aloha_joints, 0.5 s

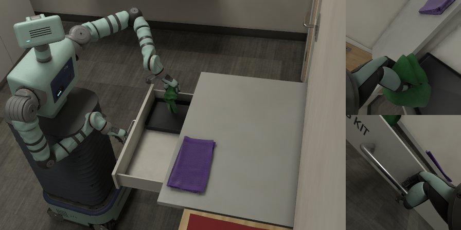R joints 12 10 -61 108 -8 -91 88, 334 23 677, 17 1 -99, 98 11 17, 12, tips 12 27 102, 19 55 106, 3 47 104. L joints 68 75 -75 116 64 -70 97, 511 270 822, -7 -1 -100, -99 -10 7, 15, tips 11 -23 105, 18 -50 106, 3 -50 106. Torso joints 202. Base. Camera 1181 -1142 2320, -30 62 -73, 94 34 -10
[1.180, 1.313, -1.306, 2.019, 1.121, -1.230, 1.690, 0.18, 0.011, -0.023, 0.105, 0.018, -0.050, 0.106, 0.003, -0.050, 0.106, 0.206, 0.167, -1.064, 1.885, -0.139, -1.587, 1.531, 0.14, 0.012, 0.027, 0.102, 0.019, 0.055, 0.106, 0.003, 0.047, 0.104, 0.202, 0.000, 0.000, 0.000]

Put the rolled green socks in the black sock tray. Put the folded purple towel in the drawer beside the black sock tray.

[1.131, 1.220, -1.370, 1.890, 1.129, -1.157, 1.624, 0.00, 0.013, -0.028, 0.104, 0.018, -0.048, 0.105, 0.004, -0.049, 0.105, 0.189, 0.181, -1.064, 1.929, -0.141, -1.601, 1.525, 0.37, 0.012, 0.018, 0.103, 0.018, 0.060, 0.105, 0.004, 0.064, 0.106, 0.201, 0.000, 0.000, 0.000]
